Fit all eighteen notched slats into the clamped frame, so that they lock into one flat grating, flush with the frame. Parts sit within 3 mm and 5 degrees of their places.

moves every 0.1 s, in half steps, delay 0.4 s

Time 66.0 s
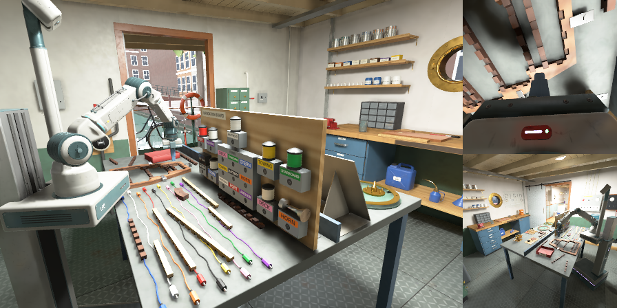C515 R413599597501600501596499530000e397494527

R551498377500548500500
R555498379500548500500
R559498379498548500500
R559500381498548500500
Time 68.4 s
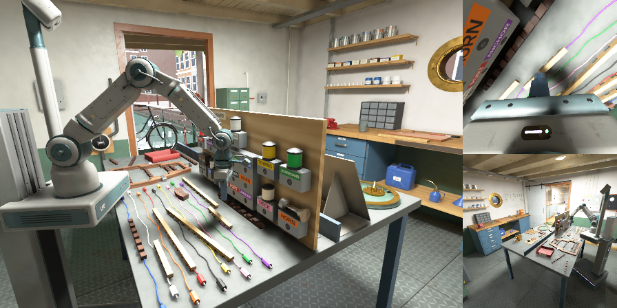C515 R498598456500600500478500402000e428483464

R555494457551522471500
R555492457551520469500
R557490453543520469500
R559492451535520475500
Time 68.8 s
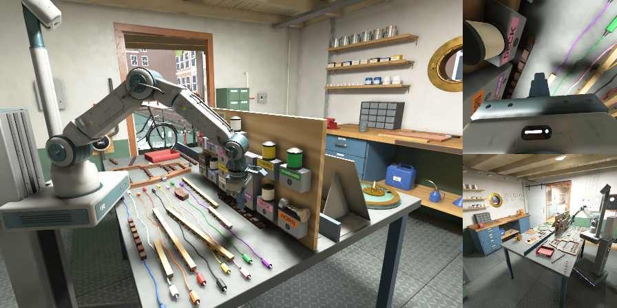C515 R512598442508598517458519411000e435492447

R549498467520516482500
R532510489510508492500
R516514506
R508512510
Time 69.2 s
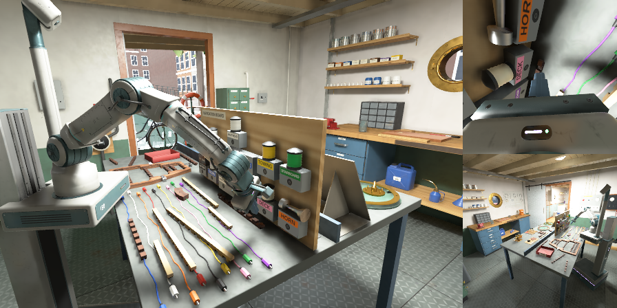C515 R525597431533582547453558433000e434500424

R504508504
hold
hold
hold
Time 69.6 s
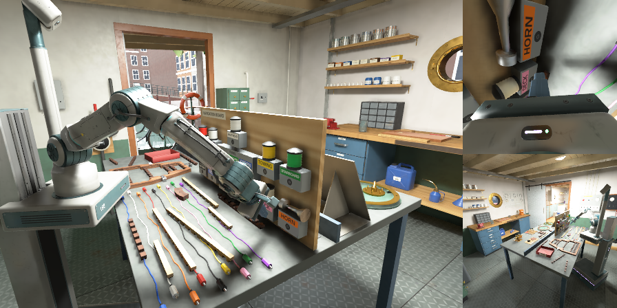C515 R530599429540576551453564440000e435507418

R502514506498502500500
R506530510496502502500
R510540512496500504500
R510540510496500504500
R508538510496500502500
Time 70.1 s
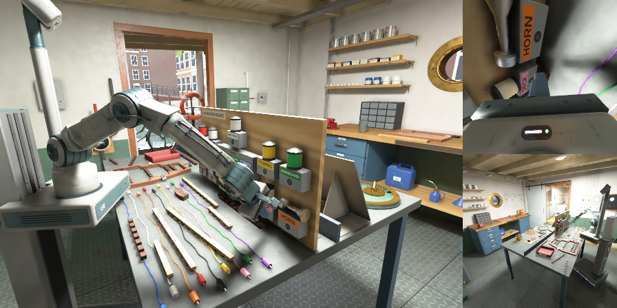C515 R531600429540576551453565440000e435508418

R508538512496500502500
R512536514
R516534518
R516532518
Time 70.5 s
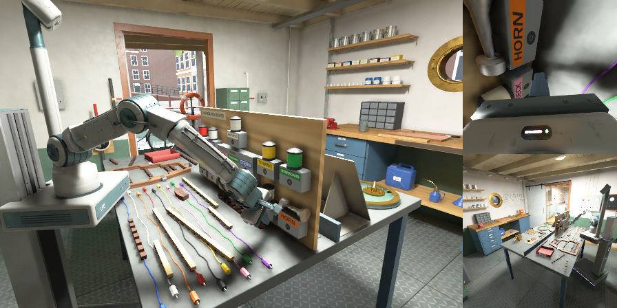C515 R533607432538579548451562438000e438513420

R512530520
R497520524
R481506526
R470498519
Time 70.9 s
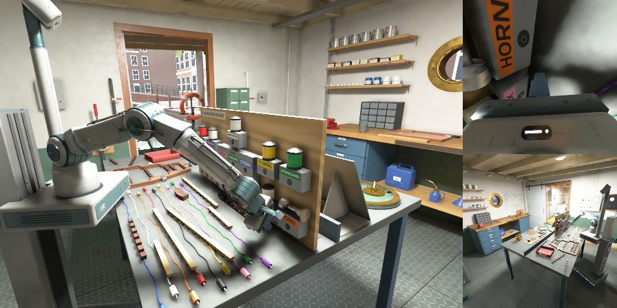C515 R535614434538580547451561438000e441518422

R462498513
R460500511
R460498511
R458498509
